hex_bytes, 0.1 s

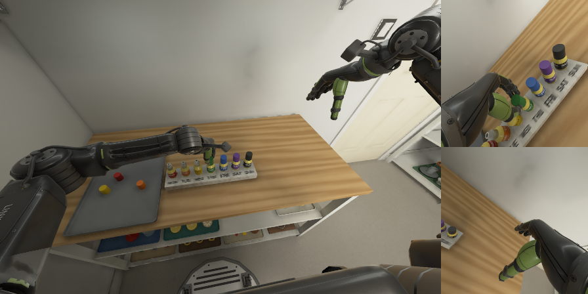R 318 239 418, 0 100 0, -15 0 99, 96, tips 15 -12 123, 21 106 124, 4 106 125, -13 107 122, -28 104 102. L -46 470 394, 4 100 -1, -20 0 -98, 21, tips 15 -28 124, 24 -65 125, 6 -65 125, -10 -43 56, -22 -42 51. Base. Camera 1359, 0 71 70, 100 0 0

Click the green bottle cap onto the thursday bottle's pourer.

800800800800800800000800800800800800800800800800800800800800800800800800800800800800BB880181D8018017E28038007E5801800800800800800800800800800
